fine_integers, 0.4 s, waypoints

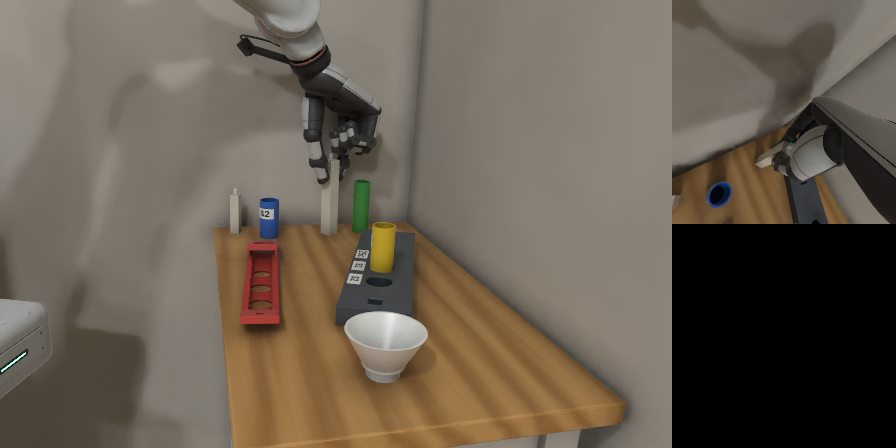R 470 576 117, -1 0 -100, 58 81 -1, 5, tips 21 47 177, 22 86 178, 9 62 103, -14 57 91, -30 56 83. Camera 597 -385 313, -11 95 -29, 99 13 4
46953,57631,11715,-9600,-29861,99,535,2142,4735,17654,2198,8609,17793,928,6192,10331,-1396,5729,9134,-2994,5579,8263

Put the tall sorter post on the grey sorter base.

47076,57615,12228,-9475,-29936,73,0,2217,6189,17193,2402,7192,17382,936,6170,9578,-1388,5774,8504,-2927,5728,7721
